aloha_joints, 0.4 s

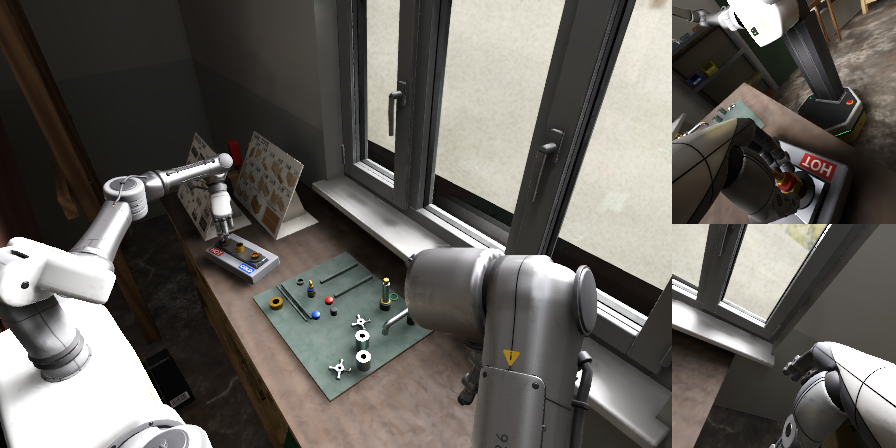R joints 86 110 -47 102 -89 97 -137, 455 -480 1224, 0 1 -100, 88 -48 0, 104, tips 9 -10 133, 25 112 135, 7 113 135, -11 113 131. L joints 71 73 -75 54 132 -101 -118, 583 560 869, 0 0 -100, 42 91 0, 21, tips 15 -30 134, 26 -68 136, 7 -66 135, -11 -46 61. Torso joints 623. Base. Camera 101 -566 1690, 55 61 -57, 71 -70 -5
[1.232, 1.268, -1.314, 0.946, 2.298, -1.768, -2.061, 0.20, 0.015, -0.030, 0.134, 0.026, -0.068, 0.136, 0.007, -0.066, 0.135, -0.011, -0.046, 0.061, 1.505, 1.912, -0.813, 1.784, -1.552, 1.698, -2.385, 1.00, 0.009, -0.010, 0.133, 0.025, 0.112, 0.135, 0.007, 0.113, 0.135, -0.011, 0.113, 0.131, 0.623, 0.000, 0.000, 0.000]

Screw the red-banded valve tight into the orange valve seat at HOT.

[1.189, 1.463, -1.352, 1.192, 2.445, -1.346, -1.571, 0.36, 0.014, -0.023, 0.134, 0.026, -0.076, 0.136, 0.007, -0.075, 0.135, -0.011, -0.045, 0.067, 1.506, 1.911, -0.813, 1.783, -1.552, 1.700, -2.386, 1.00, 0.009, -0.010, 0.133, 0.025, 0.112, 0.135, 0.007, 0.113, 0.135, -0.011, 0.113, 0.131, 0.622, 0.000, 0.000, 0.000]
